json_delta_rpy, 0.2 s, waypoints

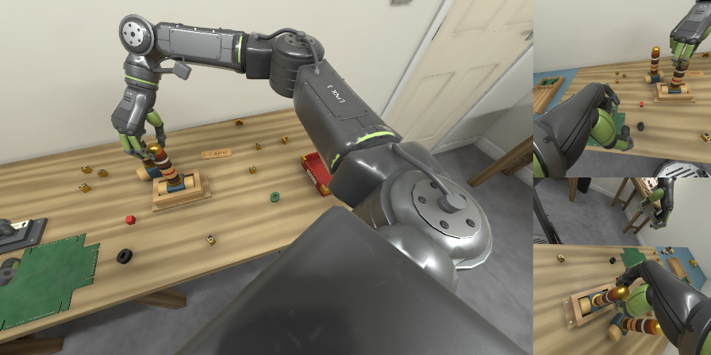R 515 -74 202, 0 -1 -100, -34 94 -1, 24, tips 13 28 124, 24 66 125, 6 68 125, -10 40 60, -21 40 54. L 402 174 237, 0 -39 -92, -100 1 -1, 29, tips 16 -16 107, 16 -77 108, 6 -44 74, -10 -40 66, -21 -39 59. Base. Head -41 53. Camera 77 -48 549, 45 -40 -80, -66 -75 0

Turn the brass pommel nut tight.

{"right": {"position": {"x": 1.5, "y": -1.3, "z": -2.0}, "rotation": {"roll": 0.2, "pitch": 0.0, "yaw": -43.3}, "grip": 0.10, "thumb": {"thumb_x": 5.5, "thumb_y": 21.4, "thumb_z": -7.5}, "index": {"index_x": -2.0, "index_y": -11.3, "index_z": -3.5}, "middle": {"middle_x": 0.1, "middle_y": -11.5, "middle_z": -4.5}, "ring": {"ring_x": -0.1, "ring_y": 0.6, "ring_z": -1.8}, "little": {"little_x": 0.0, "little_y": 0.5, "little_z": -2.0}}, "left": {"position": {"x": 0.5, "y": 0.8, "z": -0.6}, "rotation": {"roll": 0.1, "pitch": 0.4, "yaw": -0.4}, "grip": 0.30, "thumb": {"thumb_x": -0.8, "thumb_y": 0.1, "thumb_z": 0.6}, "index": {"index_x": 0.1, "index_y": -0.7, "index_z": -0.1}, "middle": {"middle_x": 0.0, "middle_y": 0.0, "middle_z": 0.1}, "ring": {"ring_x": -0.7, "ring_y": 0.2, "ring_z": 0.6}, "little": {"little_x": 0.3, "little_y": 0.1, "little_z": 0.1}}, "base": {"forward": 0.0, "left": -0.3, "turn_left": 0.0}, "head": {"pan": 0.2, "tilt": 0.0}}
